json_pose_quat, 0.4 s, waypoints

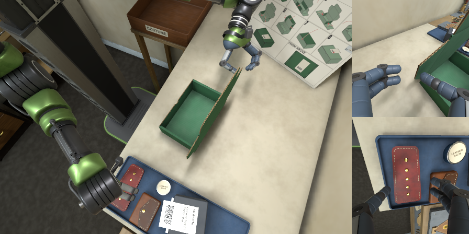R 416 -382 60, 15 -3 -99, 99 8 15, 82, tips 0 -50 146, 12 49 147, -12 48 147. L 617 159 168, 59 -59 -56, -71 -71 0, 34, tips 0 26 129, 12 -25 130, -12 -25 130. Base. Camera 628 -262 706, -25 28 -93, 87 48 -9
{"right": {"position": [0.416, -0.382, 0.060], "rotation": [0.066, 0.679, 0.730, 0.038], "gripper": 0.082, "thumb": [0.000, -0.050, 0.146], "index": [0.012, 0.049, 0.147], "middle": [-0.012, 0.048, 0.147]}, "left": {"position": [0.617, 0.159, 0.168], "rotation": [0.179, 0.816, -0.337, 0.434], "gripper": 0.034, "thumb": [0.000, 0.026, 0.129], "index": [0.012, -0.025, 0.130], "middle": [-0.012, -0.025, 0.130]}, "base": [0.000, 0.000, 0.000]}

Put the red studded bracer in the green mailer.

{"right": {"position": [0.418, -0.382, 0.017], "rotation": [0.001, 0.701, 0.713, 0.000], "gripper": 0.080, "index": [0.012, 0.048, 0.147], "middle": [-0.012, 0.049, 0.147]}, "left": {"index": [0.012, -0.025, 0.131], "middle": [-0.012, -0.025, 0.131]}}
